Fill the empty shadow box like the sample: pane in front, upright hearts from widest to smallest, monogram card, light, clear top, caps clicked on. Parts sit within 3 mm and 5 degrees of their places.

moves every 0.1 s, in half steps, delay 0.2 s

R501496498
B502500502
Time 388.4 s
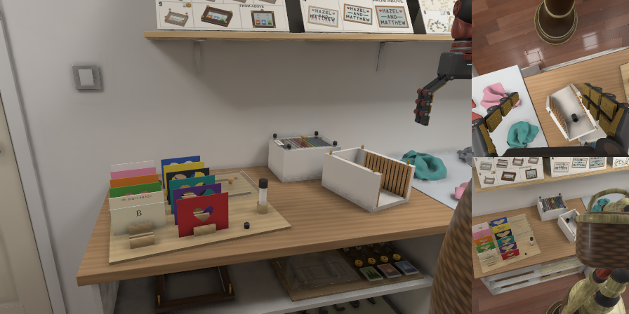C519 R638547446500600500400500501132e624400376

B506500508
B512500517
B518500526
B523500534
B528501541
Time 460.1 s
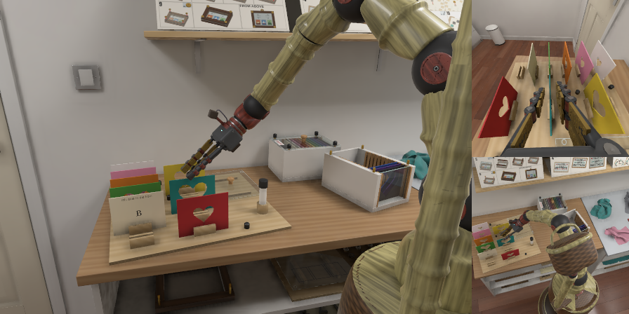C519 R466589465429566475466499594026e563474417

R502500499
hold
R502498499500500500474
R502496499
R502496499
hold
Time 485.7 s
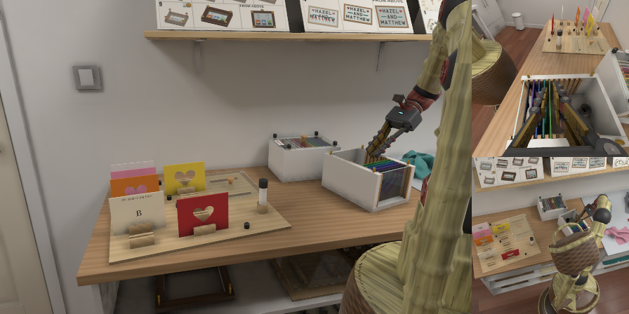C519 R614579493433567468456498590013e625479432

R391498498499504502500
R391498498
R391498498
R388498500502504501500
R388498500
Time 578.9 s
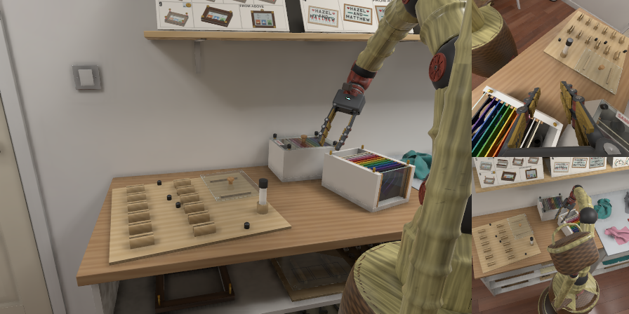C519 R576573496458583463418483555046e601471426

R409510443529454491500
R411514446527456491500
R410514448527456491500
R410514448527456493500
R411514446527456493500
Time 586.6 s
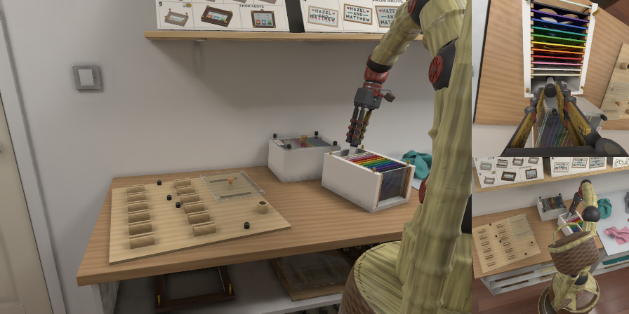C519 R609579524481598492417480448025e608475431

R484496490506500485500
R493496494502500492500
hold
R499496498
hold
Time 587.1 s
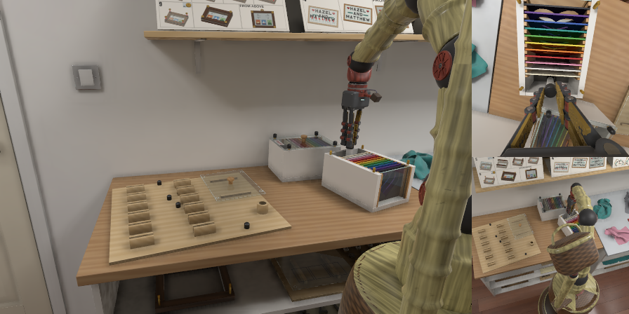C519 R604579521500600500415500447025e600470424

hold
hold
R497496495
R495496495
hold
R499496496
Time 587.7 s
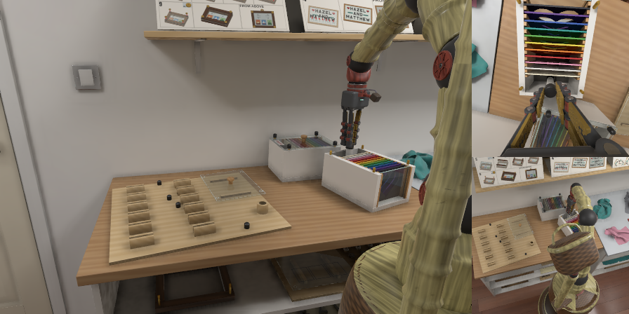C519 R604579521500600500415500447025e600470423

hold
hold
R499498496
R498500493
R496504493
R498506493
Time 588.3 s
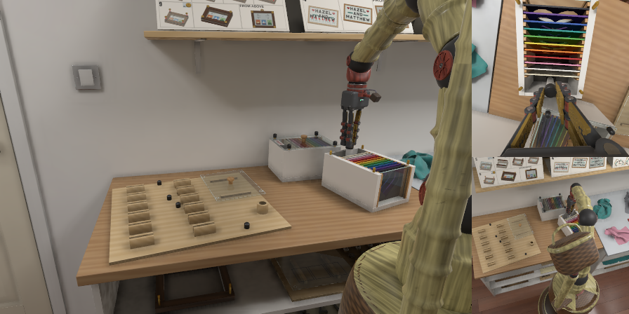C519 R604579521500600500415500447025e600470423

R499508496
R499506496
R499506498
R499506498
R499506498
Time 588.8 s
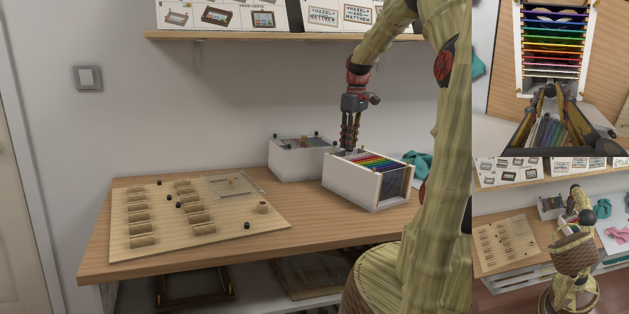C519 R603581520500600500415500447025e600471423

hold
hold
hold
R501508496
R501520496
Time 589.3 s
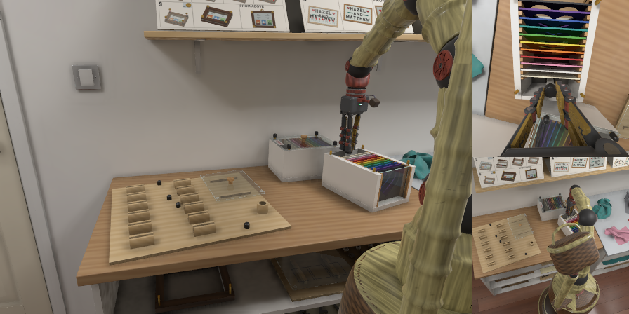C519 R603583520500600500415500447025e600471424

R499528498
R499522498500500500510
R499510498
hold
hold
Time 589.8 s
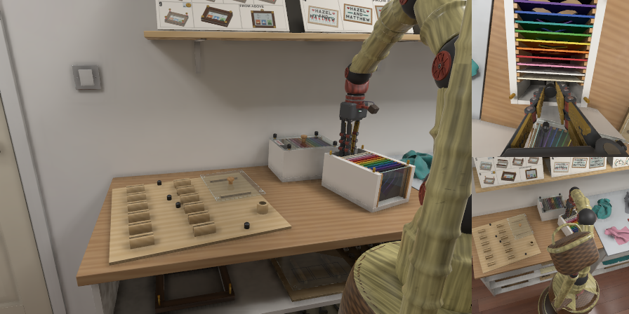C519 R603589520500600500415500447025e600473426

hold
hold
hold
hold
R499474498
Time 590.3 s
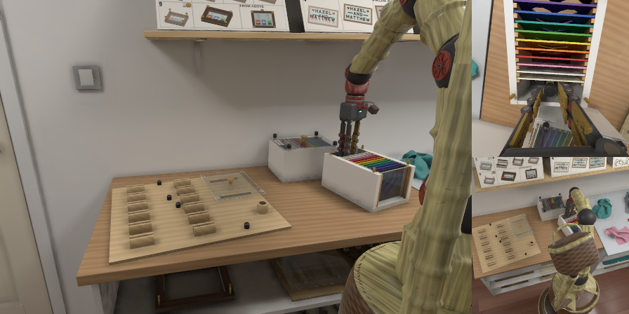C519 R603589520500600500415500447035e600473426

R495450497502500501508
R469434494
R438442490502504501500
R412464489502506501500
R398486488502506501500
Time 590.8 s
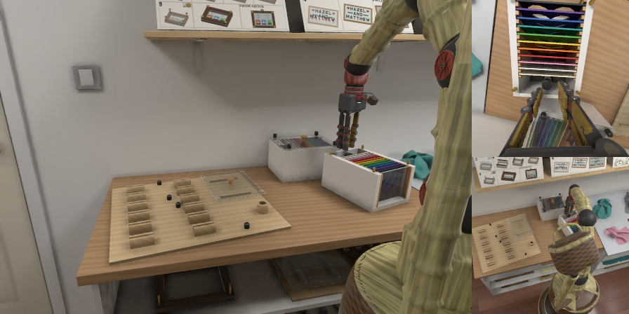C519 R599580519500600501415500447036e599470422

R394500487501506502500
R392502486501506502500
R394506485501506502500
R394510485503506503500
R396516487503506503500
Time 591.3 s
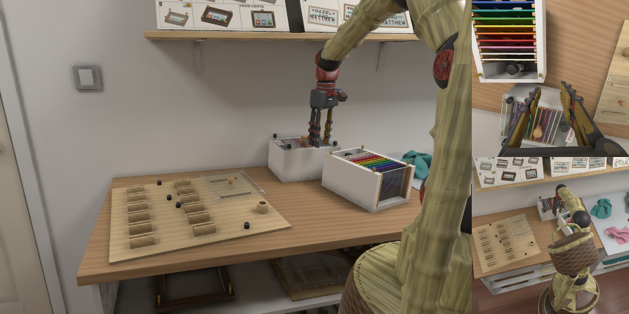C519 R573578517500600503412501452044e591468419

R396520487503506503500
R396526487503506503500
R398528488503506505500
R400528486503506505500
R400528488503506503500
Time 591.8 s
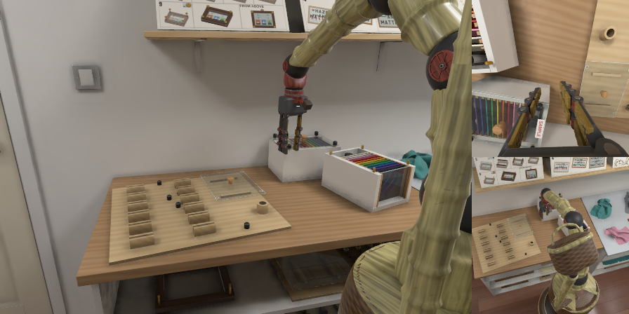C519 R545583514499600506409501458044e580471420

R400528488503506503500
R400528488503506503500
R400528488503506503500
R400528488503506503500
R404528489
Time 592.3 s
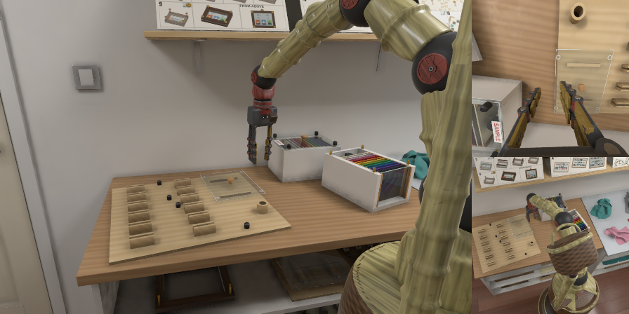C519 R518592511498600508407501463044e568476423

R414524490501504504500
R440522493501504504500
R466518495
R486508498501502502500
hold
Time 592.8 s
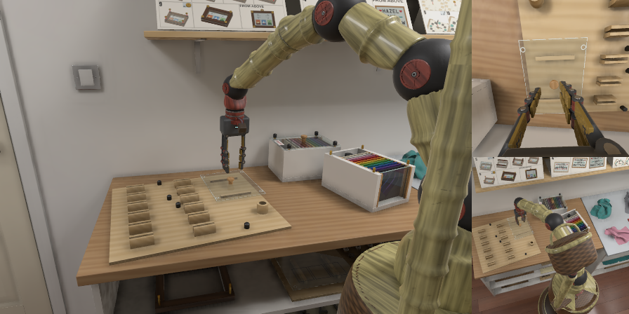C519 R496599509497600509406500467044e556483426

hold
R504498499
hold
hold
hold
R506498502
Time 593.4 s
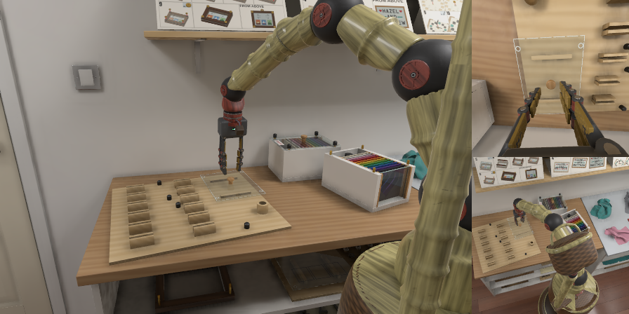C519 R495600509496599510405500467043e554484427

hold
R506496502
R504496499
hold
R502502499
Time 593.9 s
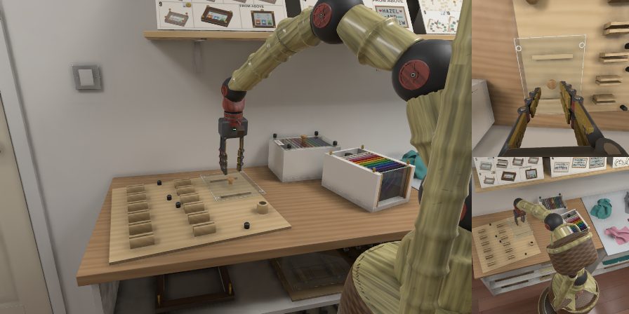C519 R496600509496599510405500467044e555484427

R499516496
R496534493500498500500
R497540495
R501532498
R502514499
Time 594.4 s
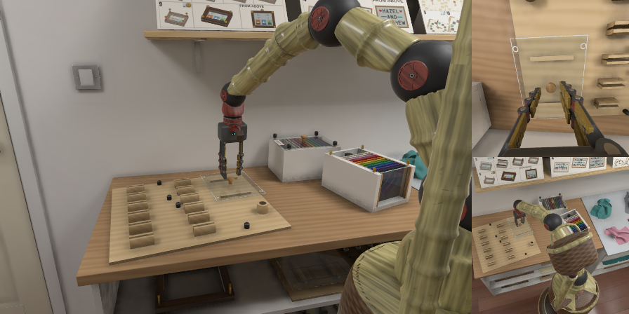C519 R495605509497599510406500467044e554486428

hold
hold
R502496501500500500460
R502498501500500500460
R502498501500500500460
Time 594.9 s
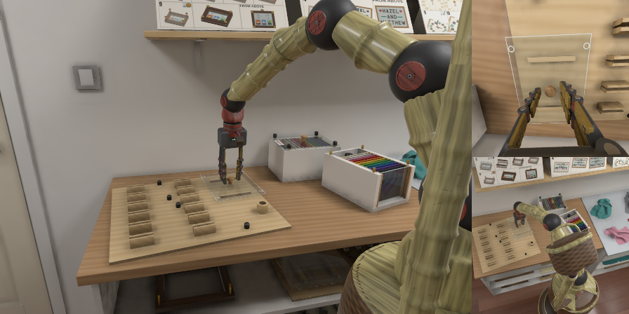C519 R495609508496599510406500467044e553488429

hold
R502496499500500500461
hold
hold
hold
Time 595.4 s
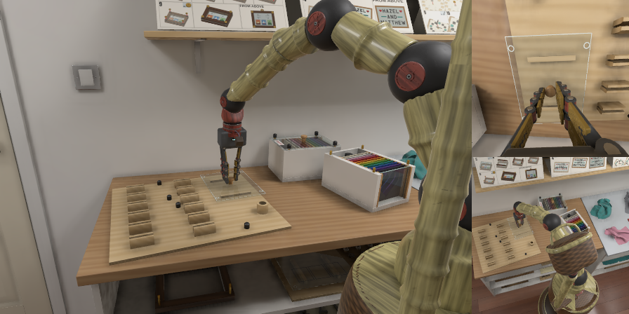C519 R495609509497599510406500467025e552488429

hold
hold
hold
hold
hold
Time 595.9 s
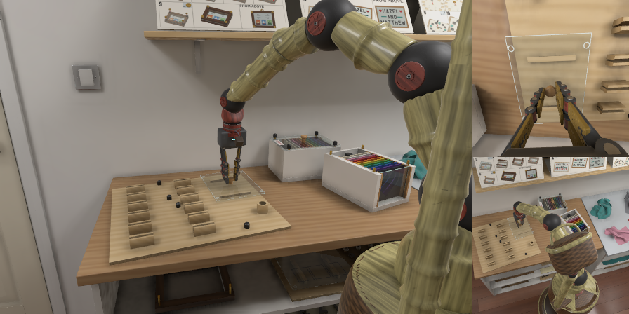C519 R495609509497599510406500467024e552488429

hold
R502494499
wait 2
R502468499
R506438500
R519406499
R536394497
R557398496
R576412495500498500500
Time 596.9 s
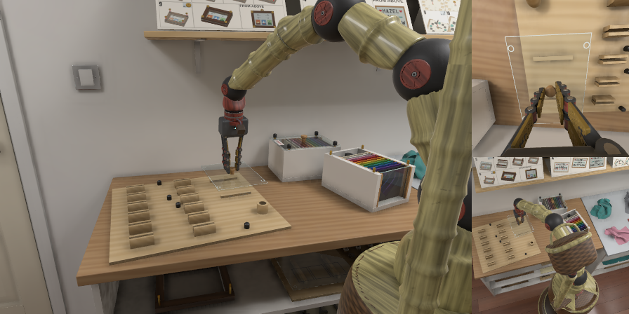C519 R497596508497599510406500466024e555483426

R590426495500496500500
R599432495
R603440494498498499500
R605446492499498498500
R610456491501498498500
